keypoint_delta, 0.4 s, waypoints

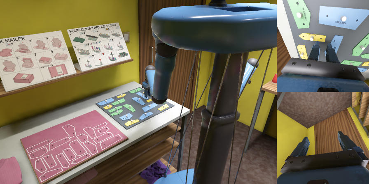R 728 673 1440, -17 82 54, -95 0 -30, 94. L 61 781 1429, -7 99 9, -81 -1 -58, 26. Base. Camera 846, -1 46 89, 100 2 0

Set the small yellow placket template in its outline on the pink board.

R500500500 L536510524499500501496499505 B500500500
